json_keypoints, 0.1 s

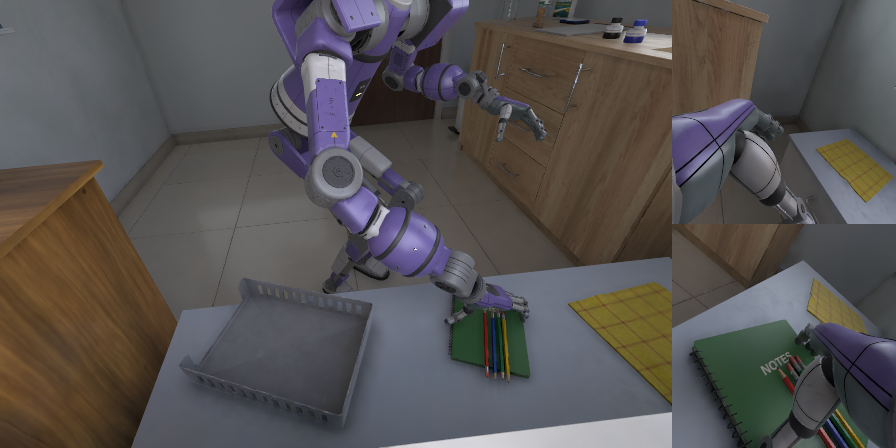R 534 -191 5, 4 0 -100, 64 77 3, 96, tips 20 -37 106, 18 127 108, -2 131 108, -13 126 109. L 418 261 273, 50 -58 -64, -79 -61 -6, 96, tips 15 12 123, 21 -106 124, 4 -106 125, -13 -107 122. Camera 617 -750 657, -55 59 -59, 76 65 -7
{"right": {"points": [529.0, -191.0, 125.4, 496.7, -235.4, 3.9, 571.1, -146.4, 7.0], "thumb": [20.3, -36.6, 106.4], "index": [18.3, 127.2, 108.4], "middle": [-1.5, 131.2, 108.3], "ring": [-13.3, 125.8, 108.6]}, "left": {"points": [358.3, 331.2, 350.4, 371.9, 226.1, 269.7, 463.8, 296.5, 276.7], "thumb": [15.0, 12.0, 123.1], "index": [21.1, -105.7, 124.2], "middle": [4.0, -106.2, 125.3], "ring": [-12.6, -106.9, 121.5]}}

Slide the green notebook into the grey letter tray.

{"right": {"points": [523.9, -179.6, 119.4, 496.9, -229.7, -1.1, 556.5, -130.2, 0.0], "thumb": [15.4, -31.6, 110.4], "index": [20.3, 126.2, 109.4], "middle": [3.5, 126.2, 110.3], "ring": [-12.3, 125.8, 108.6]}, "left": {"points": [358.9, 331.2, 350.1, 372.4, 226.0, 269.4, 464.4, 296.4, 276.4]}}
